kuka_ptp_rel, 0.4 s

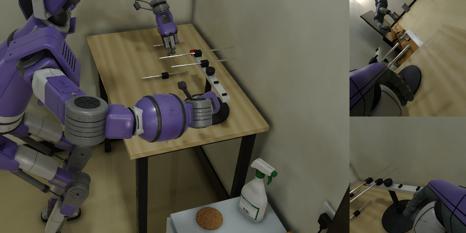R joints -31 114 57 91 157 -51 -17, 531 -206 193, -34 66 -67, 89 46 0, 39, tips 15 20 125, 21 74 126, 4 74 125, -12 75 122. L joints 141 71 -106 114 113 -48 -46, 499 201 142, 19 -1 -98, -24 97 -6, 32, tips 15 -23 124, 23 -70 126, 7 -71 126, -10 -40 66. Torso joints 274. Base. Camera 324 -1202 997, 12 75 -65, 99 -11 5

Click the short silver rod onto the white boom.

R: PTP_REL {A1 0.51, A2 -0.17, A3 -0.02, A4 0.23, A5 -0.20, A6 -0.12, A7 0.38}
R: GRIP(39.5)
L: PTP_REL {A1 -5.29, A2 -4.24, A3 -3.50, A4 -7.59, A5 5.75, A6 -1.90, A7 -5.73}
L: GRIP(32.4)
SET_torso({t1 -2.3})
